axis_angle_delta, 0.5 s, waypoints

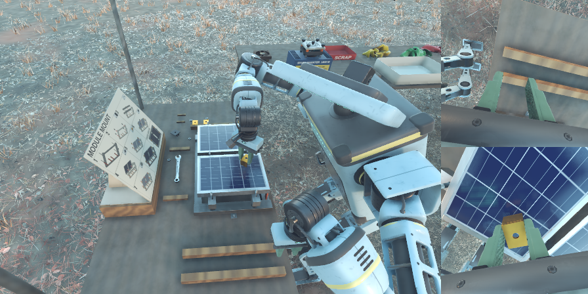R 418 -50 965, 0 0 -100, 75 -66 0, 29. L 365 331 988, 1 0 -100, 100 1 1, 34. Base. Camera 568 590 1643, -6 -73 -69, -100 8 0

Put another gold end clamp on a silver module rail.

right position: -2.1 10.7 0.3; rotation: 0.00 0.00 1.00 33.3; gripper: 0.0
left position: 0.0 0.0 0.0; rotation: 0.57 -0.25 0.78 0.1
base: 0.0 0.0 0.0
